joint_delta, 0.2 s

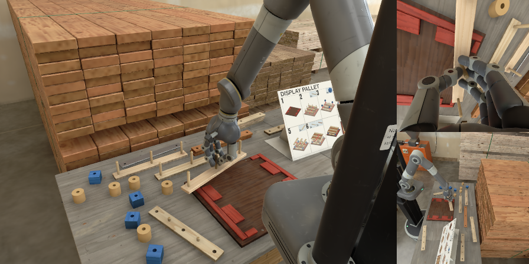R joints -11 27 9 125 -10 22 -19, 510 170 120, 15 10 -98, 79 58 18, 3, tips 0 -11 174, 30 -2 174, 0 16 180, -30 0 174. Torso joints 855. Base. Camera -314 426 701, 85 -19 -48, -22 -98 0

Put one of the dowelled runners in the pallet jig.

R524508468489515497526497t500512495i500500500m500479491r500500500 B500500500
